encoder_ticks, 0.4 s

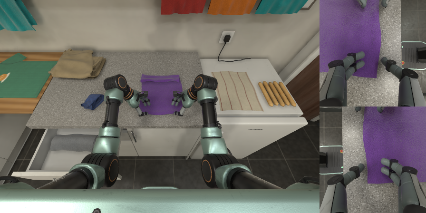R joints 20 -8 86 17 -99 5, 541 -84 189, 9 42 -90, 99 0 10, 38, tips 0 -28 145, 12 27 147, -12 27 147. L joints 20 -9 85 19 -99 5, 540 71 189, 8 -46 -88, -100 1 -9, 38, tips 0 28 145, 12 -27 147, -12 -27 146. Torso joints 840. Base. Head 0 56. Camera 125 0 829, 56 0 -83, 0 -100 0
2273,1952,3032,2243,921,2105,38,0,-28,145,12,27,147,-12,27,147,2278,1946,3017,2263,923,2101,38,0,28,145,12,-27,147,-12,-27,146,840,0,0,2048,2048,2687

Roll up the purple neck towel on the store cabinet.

2278,1953,3024,2244,925,2104,38,0,-28,145,12,27,147,-12,27,147,2280,1947,3013,2264,925,2101,38,0,28,145,12,-27,147,-12,-28,146,840,0,0,2048,2048,2687
